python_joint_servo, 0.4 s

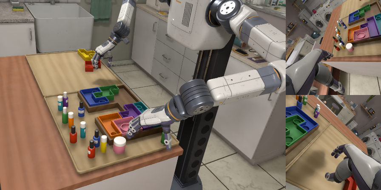R joints -1 86 -51 129 1 -41 84, 349 -344 88, 1 -1 -100, 100 5 1, 59, tips 15 10 125, 24 84 125, 7 84 125, -10 41 66, -21 39 60. L joints 38 81 -51 94 113 -53 -57, 479 419 198, 0 0 -100, -57 82 0, 96, tips 15 12 123, 21 -106 124, 4 -106 125, -13 -107 122, -28 -104 102. Torso joints 872. Base. Camera 854 953 715, -45 -74 -49, -88 46 12
right.servo_j([-0.016, 1.502, -0.887, 2.259, 0.020, -0.720, 1.465])
right.gripper.move(0.059)
right.move_thumb(0.015, 0.010, 0.125)
right.move_index(0.024, 0.084, 0.125)
right.move_middle(0.007, 0.084, 0.125)
right.move_ring(-0.010, 0.041, 0.066)
right.move_little(-0.021, 0.039, 0.060)
left.servo_j([0.656, 1.412, -0.892, 1.647, 1.970, -0.928, -0.995])
left.gripper.move(0.096)
left.move_thumb(0.015, 0.012, 0.123)
left.move_index(0.021, -0.106, 0.124)
left.move_middle(0.004, -0.106, 0.125)
left.move_ring(-0.013, -0.107, 0.122)
left.move_little(-0.028, -0.104, 0.102)
torso.move(0.872)
base.move(0.000, 0.000, 0.000)

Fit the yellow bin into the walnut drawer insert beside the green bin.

right.servo_j([-0.020, 1.703, -0.959, 2.059, -0.190, -0.371, 1.775])
right.move_middle(0.007, 0.085, 0.125)
right.move_ring(-0.010, 0.040, 0.066)
right.move_little(-0.021, 0.039, 0.059)
left.servo_j([0.657, 1.412, -0.892, 1.649, 1.968, -0.928, -0.994])
